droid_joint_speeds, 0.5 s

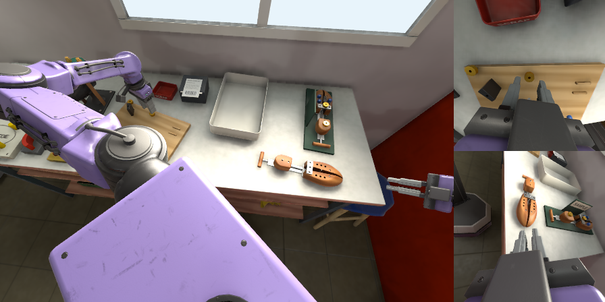R joints 82 24 66 35 133 101 -3, 607 -149 134, -24 79 -56, 63 57 53, 14. L joints 75 115 74 88 -62 -73 3, 212 694 71, -1 0 -100, 23 -97 0, 37. Torso joints 824. Base. Head 48 61. Camera 93 49 701, 32 36 -88, 75 -66 0

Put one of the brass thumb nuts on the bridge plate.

[0.00, 0.00, 0.00, 0.00, 0.00, 0.00, 0.00, 0.85, 0.01, -0.07, -0.12, -0.05, -0.02, 0.15, -0.05, 0.61, 0.000, 0.000, 0.000, 0.000, 0.00, 0.00]
